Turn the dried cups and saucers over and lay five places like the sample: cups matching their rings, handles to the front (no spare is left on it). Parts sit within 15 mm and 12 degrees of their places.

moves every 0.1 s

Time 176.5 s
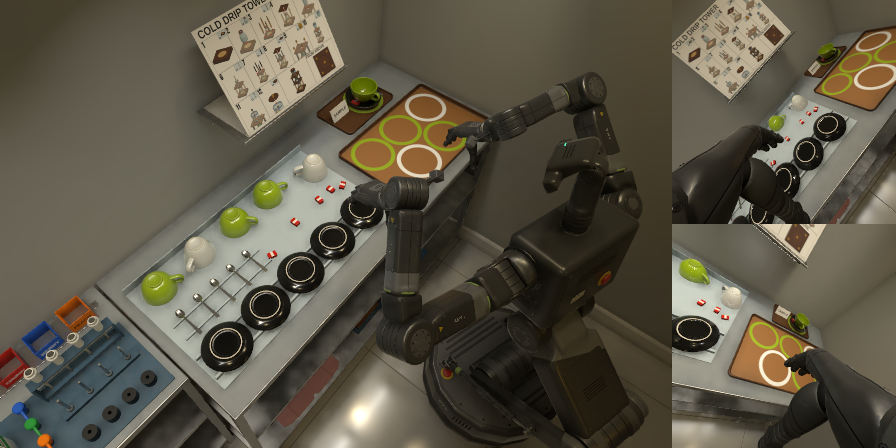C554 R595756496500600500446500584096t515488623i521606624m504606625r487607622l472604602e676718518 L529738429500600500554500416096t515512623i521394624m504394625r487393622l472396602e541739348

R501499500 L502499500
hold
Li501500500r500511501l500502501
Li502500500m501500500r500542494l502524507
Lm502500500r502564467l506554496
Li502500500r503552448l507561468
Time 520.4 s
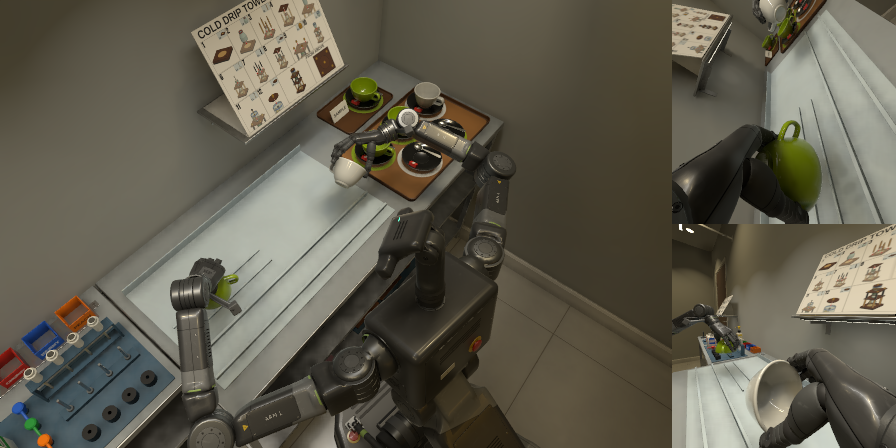C554 R515768494457565438412453512092t515492623i522604625m504595625r487593622l472594607e623767489 L424781398471595509471500404095t515509624i521397625m504401625r488402622l472394601e440769304

L551474496e499490501
R500498499 L552473495
L550473495
L539480496
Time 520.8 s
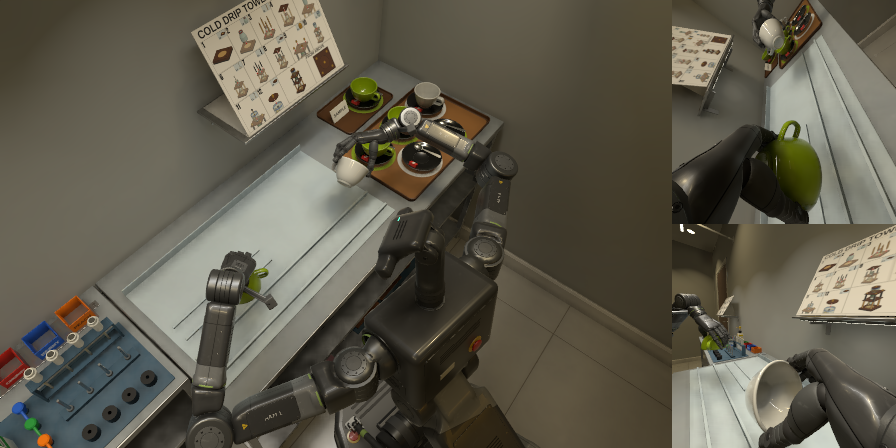C554 R516768494457565437412453511093t515491623i522605624m504594625r487592622l472594607e624767488 L445771397471595509471500404095t514509624i521397625m504401625r488402622l472394601e439765306

L527486498
L513493498
Lt499474504m501510501
hold
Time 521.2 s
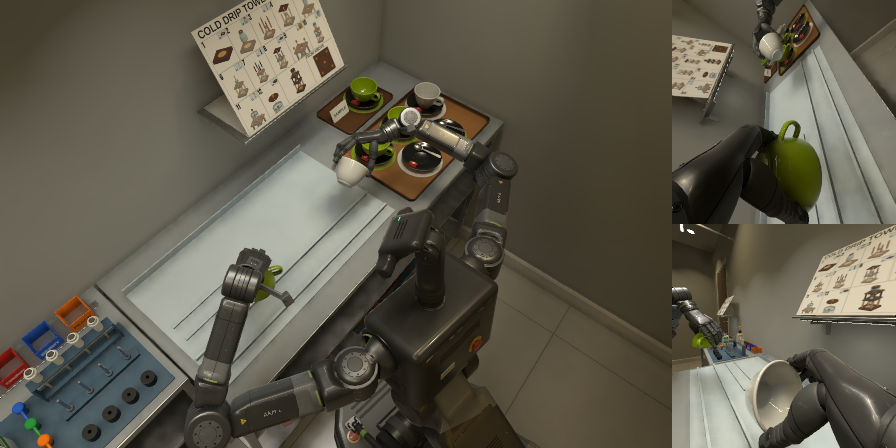C554 R516768495457565437412453511093t515491623i522605624m504594625r487592622l472594607e624767488 L452768397471595509471500404095t514509624i521397625m504401625r488402622l472394601e438764309

L500498499
hold
hold
R501499498502499500500
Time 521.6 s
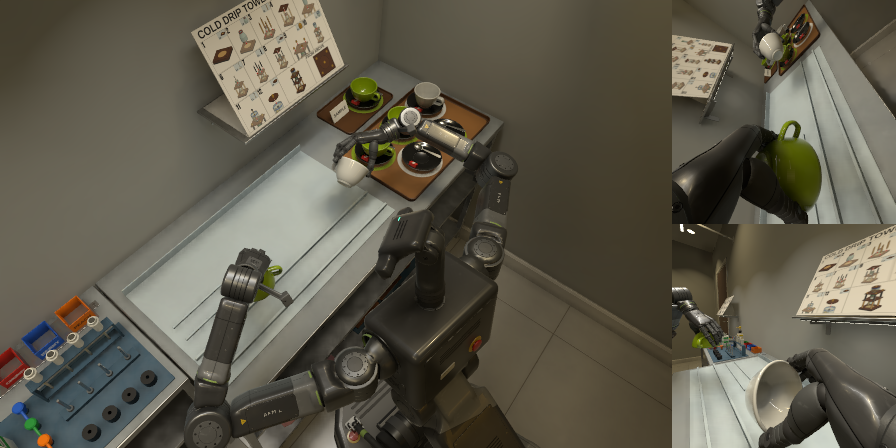C554 R516768494457565438412453511093t515491623i522605624m504594625r487592622l472594607e624767488 L452768397472596509471500404095t513509624i521397625m504401626r488402622l472394601e438764309

R500499496505497500500 Lt501474504
R499501494509494501500
R498502493512492502500
R498504492514491502500
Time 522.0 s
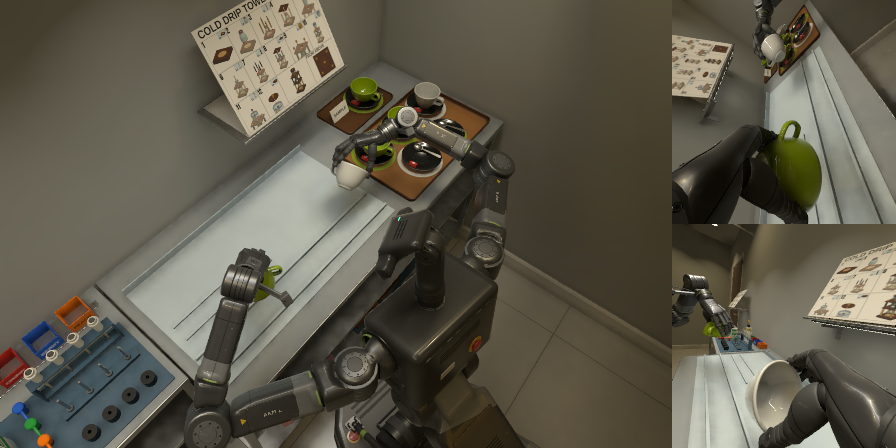C554 R516769493461573444413451497093t515491623i522605624m504594625r487592622l472594607e622767489 L452768397472596509471500404095t513509624i521397625m504401626r488402622l472394601e438764309

R499505491515490502500
R499506491515490502500 Lt502474504
R499506492515489502500
R499505493515489502500
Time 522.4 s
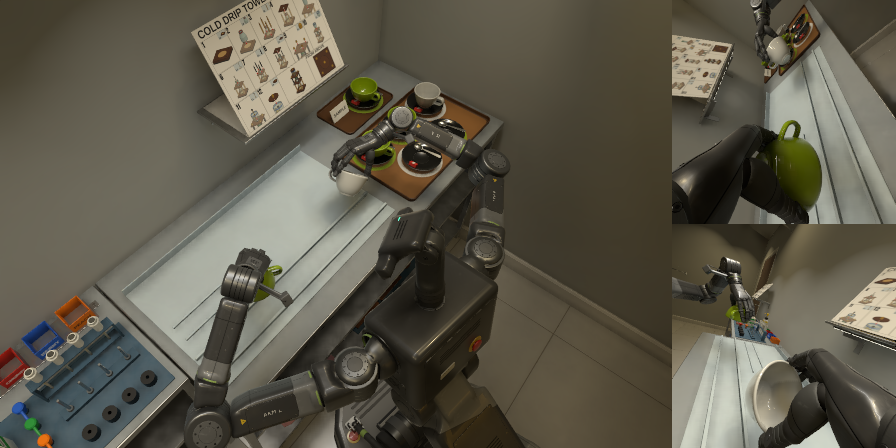C554 R515773490467583456417452472093t516491623i522605624m504594625r487592622l472594607e618766490 L452768397472596509471500404095t514509624i521397625m504401626r488402622l472394601e438764309

R500504493514489502500
R500504494514489503500
R500504494514488503500
R500504495514487503500
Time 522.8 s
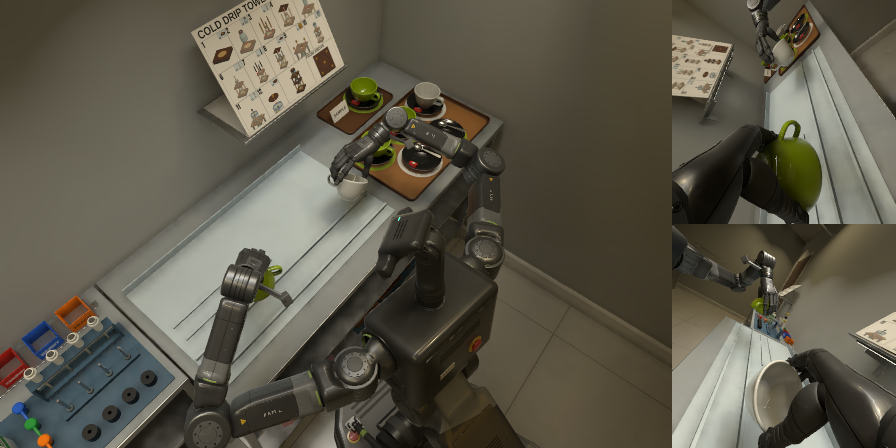C554 R515776488470590468425457449093t516491623i522605624m504594625r487592622l472594607e615766491 L452768397472596509471500404095t515509624i521397625m504401626r488402622l472394601e438764309

R501504495513487502500
R501504495513488502500
R502504496513488503500
R502504496513487503500
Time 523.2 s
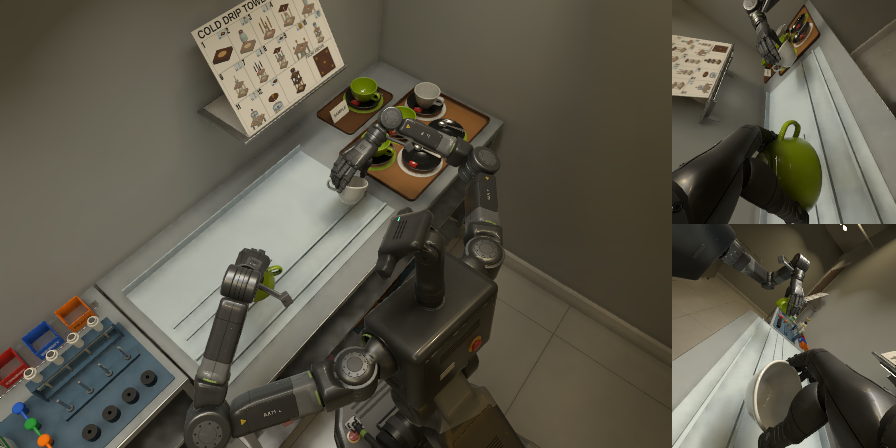C554 R515778487470594480438466429093t516491623i522605624m504594625r487592622l472594607e611765491 L452768397472596509471500404095t515509624i521397625m504401626r488402622l472394601e438764309

R501504497512486503500
R501503498512486503500
R502503498512486503500
R503503498512486502500
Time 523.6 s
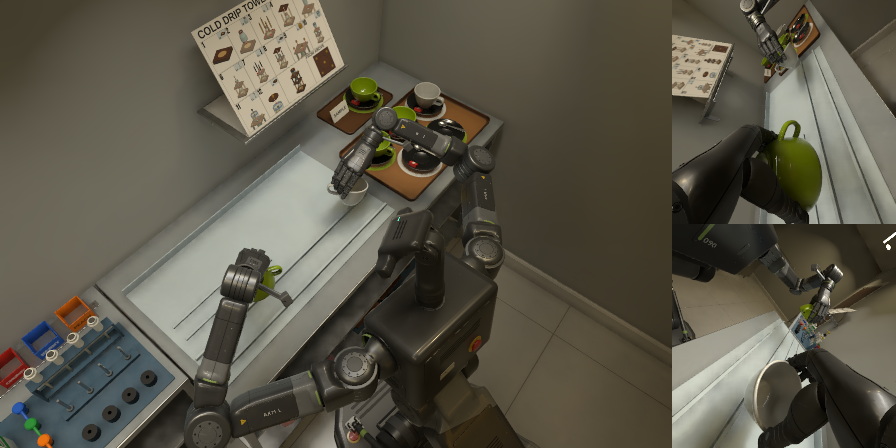C554 R515781487469595491456477413093t516491623i522605624m504594626r487592622l472594607e607764492 L452768397472596509471500404095t515509624i521397625m504401626r488402622l472394601e438764309

R503503498512486502500
R503502498511486502500
R503502498511485503500
R503502499510485503500t500534502i498483504m501489500r500501500
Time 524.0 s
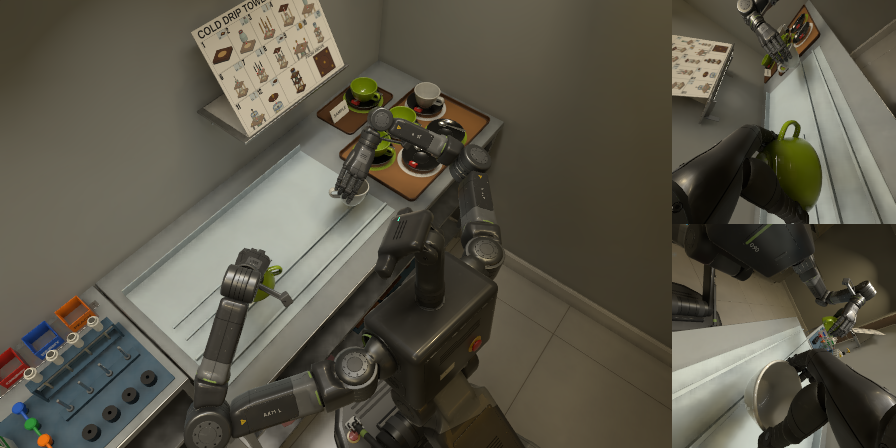C554 R516782487466594500476492403093t516491623i522605624m504594626r487592622l472594607e604764492 L452768397472596509471500404095t515509624i521397625m504401626r488402622l472394601e438764309

R503502500510485502500
R503502500510484502500
R504502500510484502500r500499500
R504502500509485501500
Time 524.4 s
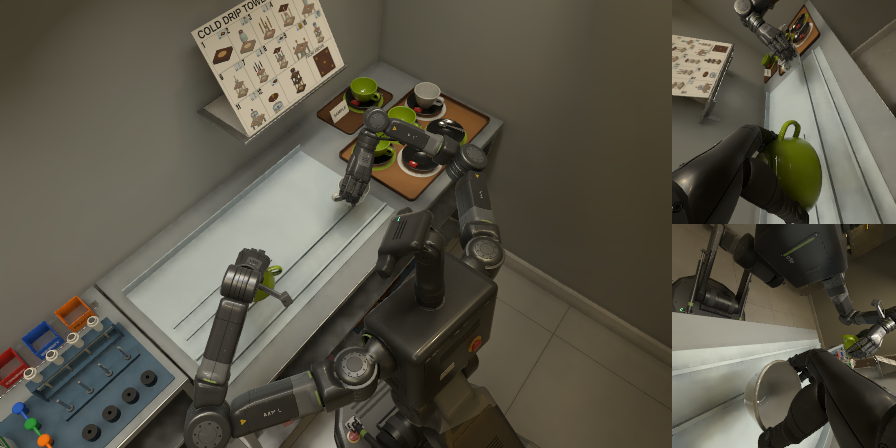C554 R517784487463593505499505400093t516492623i521605624m504594626r487592622l472594607e601763492 L452768397472596509471500404095t515509624i521397625m504401626r488402622l472394601e438764309

R504501500509484501500
R504501501509484501500 Lt502475503i499514503m500510500
R505501502508484501500
R505501502508483501500
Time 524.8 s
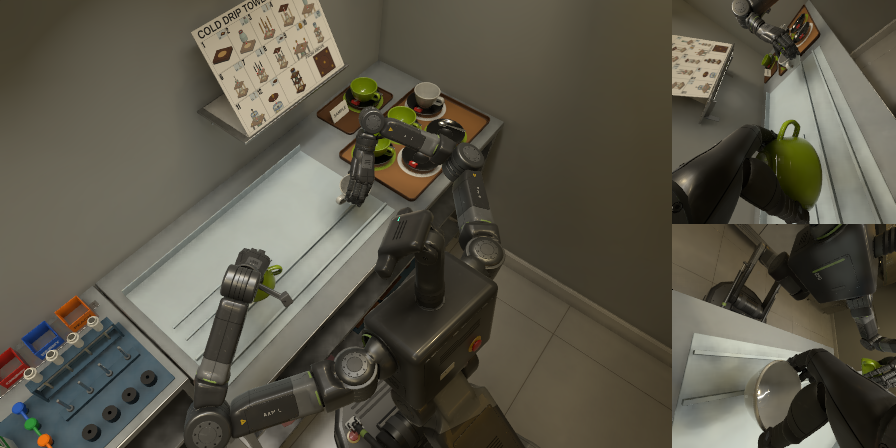C554 R518785488460591507523518404093t516492623i521605624m504594626r487592622l472594607e598762492 L452768397472596509471500404093t516508624i521398625m504401626r488402622l472394601e438764309

R505501501508483501500e495495500
R505500501507483500500e497493499
R506499502507483500500e495491500 Lt499476503m500511500
R506499502506483500500e498489499
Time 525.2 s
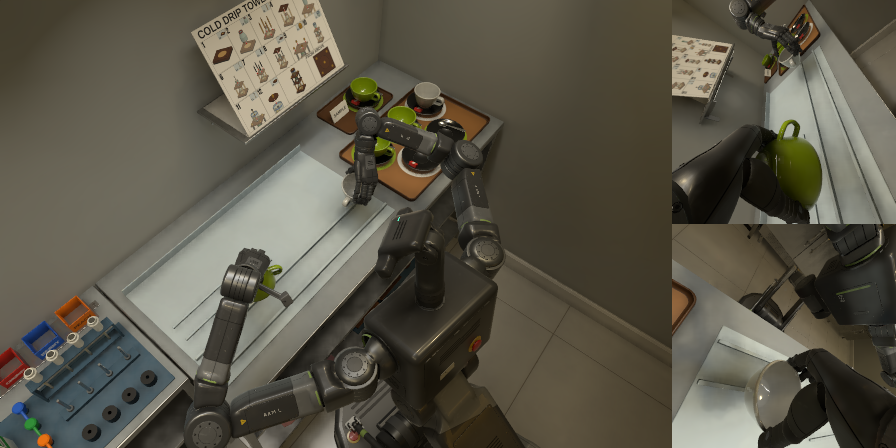C554 R520786489457590506546528415093t516492623i521605624m504594626r487592622l472594607e597759492 L452768397472596509471500404093t516508624i521398625m504401626r488402622l472394601e438764309

R506500502506483499500t499534502i500483504e497487499
R506499502506483499500e499484498
R507500503506482499500e500486498
R508498503505482499500e499486498
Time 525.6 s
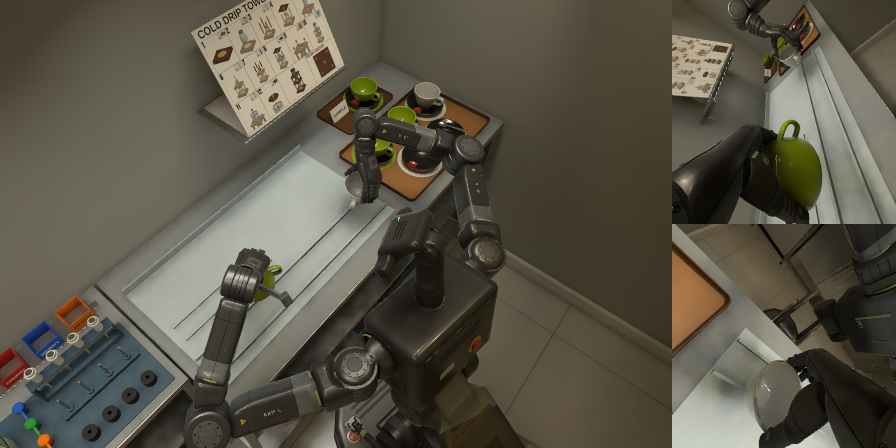C554 R522786490457590502566534433093t515492623i522605625m504594626r487592622l472594607e596754492 L452768397472596509471500404094t515508624i521398625m504401626r488402622l472394601e438764309

R508498503504482498500e497487498
R508498503504482497500e499486497
R508498503504482497500e498485497 Lt499476503
R509497503503482497500e498486497
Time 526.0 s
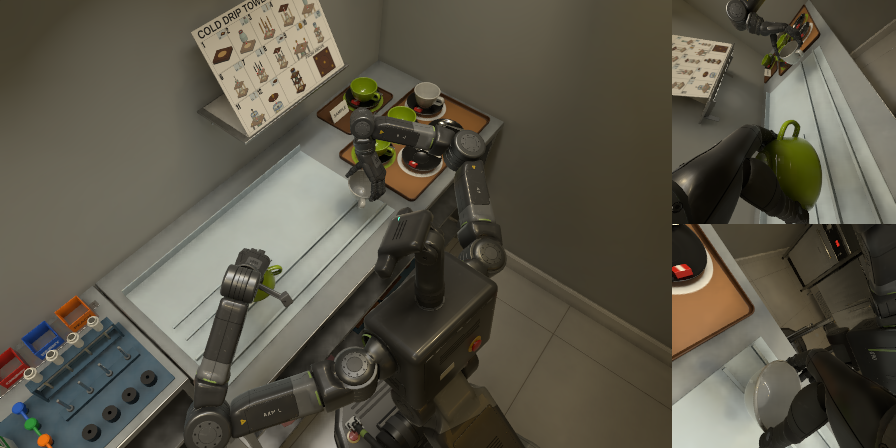C554 R526786491460592496582534454093t515492623i522605625m504595626r487592622l472594607e596748490 L452768397472596509471500404094t515508624i521398625m504401626r488402622l472394601e438764309

R510496503502482497500e498487497
R510495503502483496500e498485496
R511495503502483495500t502533502i498484504m500488499e498485496
R511495503501482495500e497482494
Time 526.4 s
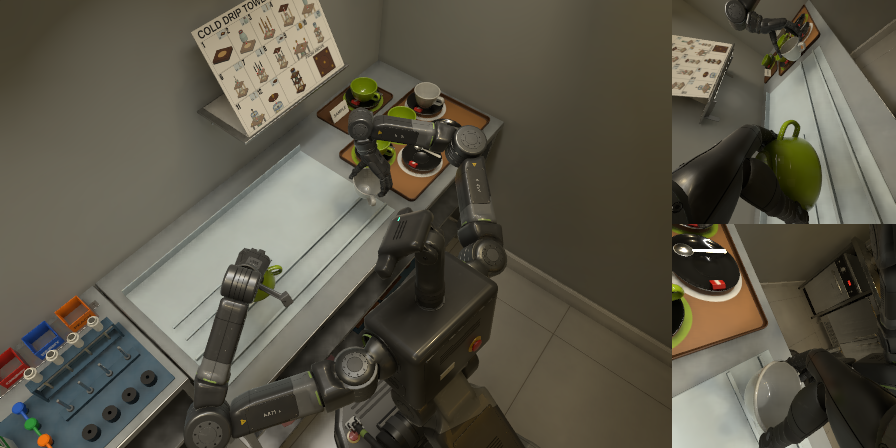C554 R530785493468594489593529478093t515492623i522605624m504594626r487592622l472594607e595742489 L452768397472596509471500404094t515508624i521398625m504401626r488402622l472394601e438764309

R512495503501482495500e499479493
R513493504500482495500e499475491
R514493503500483494500e497475490
R513491503499483493500e497476489
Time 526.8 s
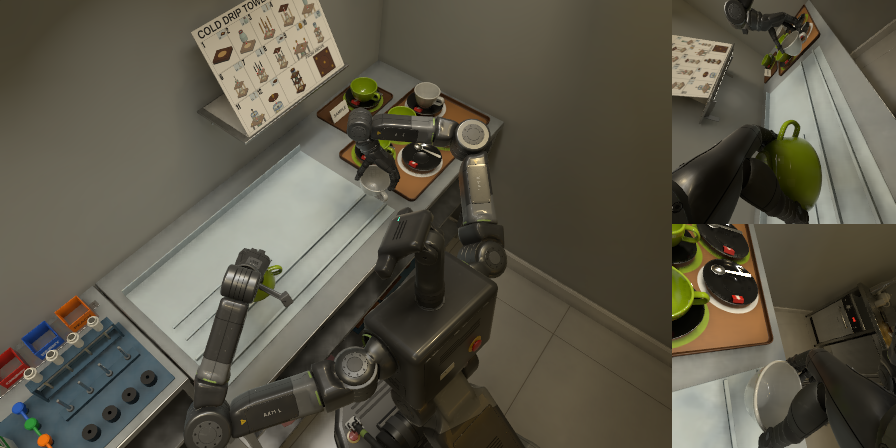C554 R535783494479596482598521503093t516492623i521606624m504594626r487592622l472594607e595732485 L452768397472596509471500404094t515508624i521398625m504401626r488402622l472394601e438764309

R514491503499483492500e495476488
R514490503498485492500e495479489
R513492503498487493500e496481489
R511493502498490495500e496485491 Lt499477503i500513503
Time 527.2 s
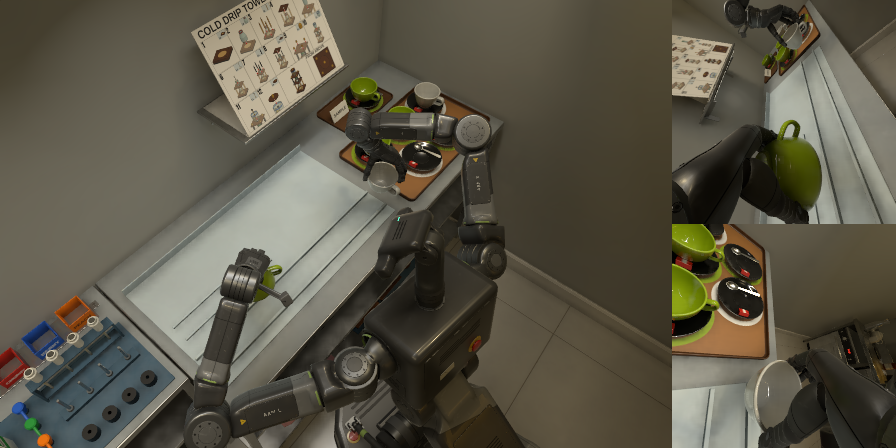C554 R541780496494597477597511523093t516492623i521606624m504594626r487592622l472594607e594723481 L452768397472596509471500404094t515508624i521398625m504401626r488402622l472394601e438764309

R508496501498493496500e498491494
R505497500e496495497
R502498500500499499500e498498499
hold
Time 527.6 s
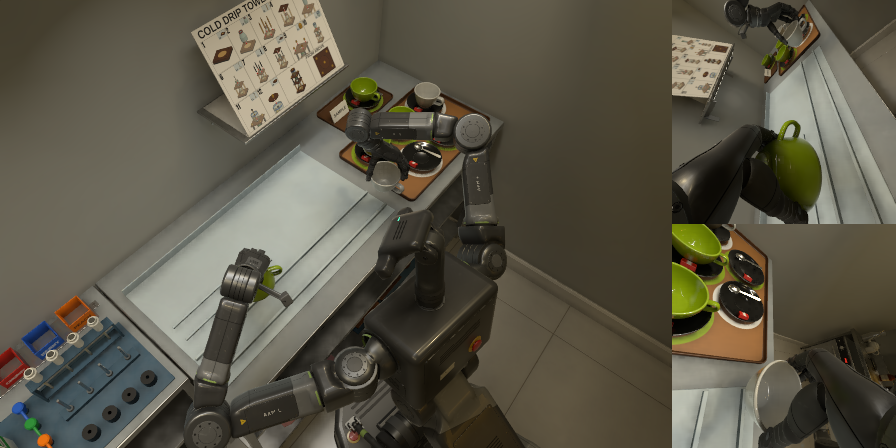C554 R542779496498597475596509528093t516492623i521606624m504594626r487592622l472594607e593720479 L452768397472596509471500404094t514508624i521398625m504401626r488402622l472394601e438764309

hold
hold
B500497500
B502489500
B504476500
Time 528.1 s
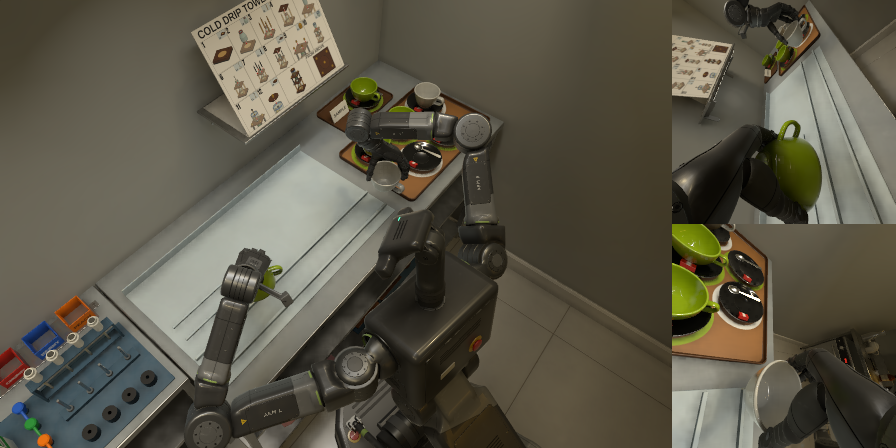C554 R543779496499597475596508528093t516491623i521606624m504594626r487592622l472594607e594720481 L453768397472596509471500404094t514508624i521398625m504401626r488402622l472394601e439764311

B506463500
B507453500
Rt500533502i499482504r500501500 B508446501
B509440501
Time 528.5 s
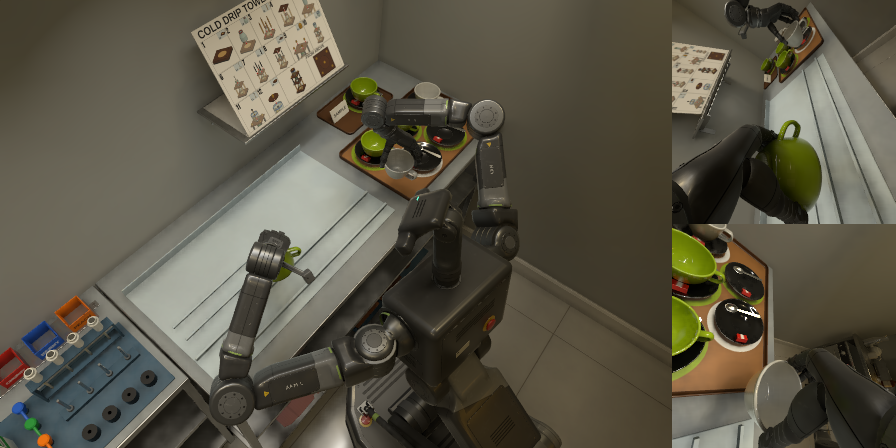C554 R556780512498597475596509528093t516492623i521605624m504594626r487592622l472594607e607721496 L466768413472596509471500404094t514508624i522398625m504401626r488402622l472394601e451764326

B510437501
Ri500484504r500499500 B510437500
Lt501477503 B509441500
R501498499 B508446500
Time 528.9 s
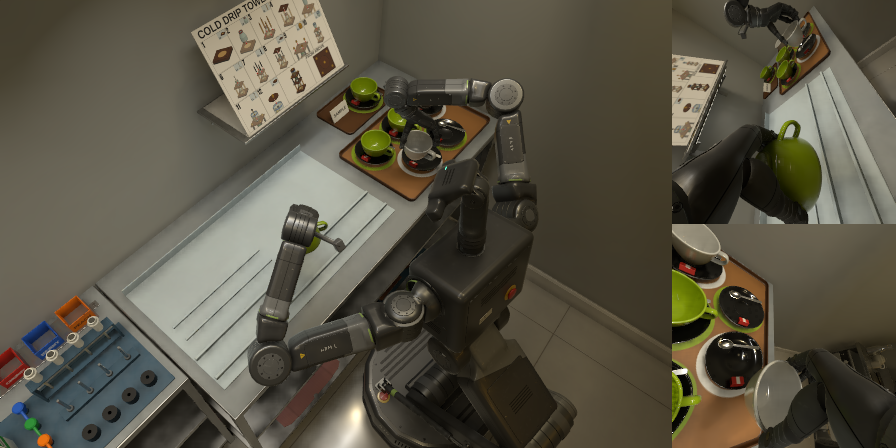C554 R573780533498597475596509528093t515492623i522605624m504594626r487592622l472594607e623720517 L483768434472596508471500404094t514508624i522398625m504401626r488402622l472394601e469764346

B507454501
B505463501
B504476500
B502488500
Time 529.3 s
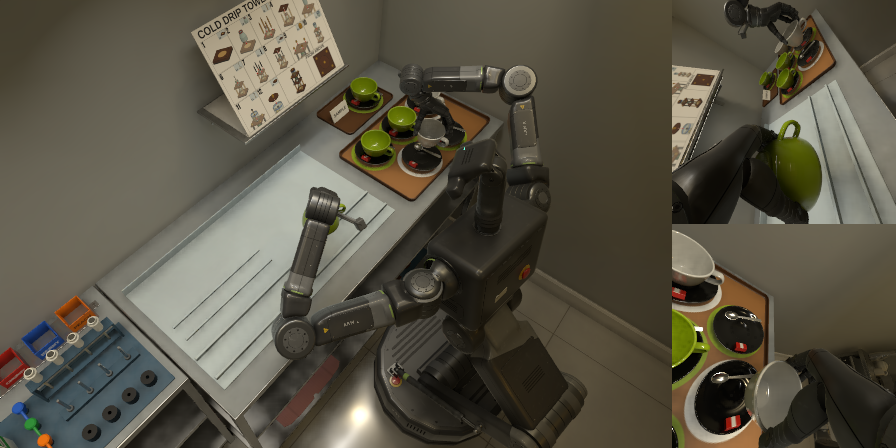C554 R584780546498597475596509528093t515491623i522605624m504594626r487592622l472594607e634720529 L494767447471595508471500404094t514508624i522398625m504401626r488402622l472394601e480764358

hold
hold
hold
hold
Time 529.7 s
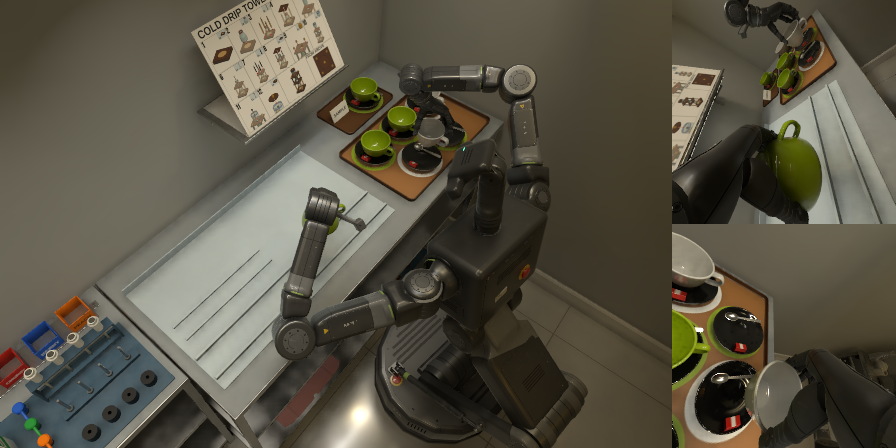C554 R583779546499597475596509528093t515491623i522605624m504594626r487592622l472594607e634720530 L493768446472596509471500404094t514508624i522398625m504401626r488402622l472394601e480764359

hold
hold
hold
hold
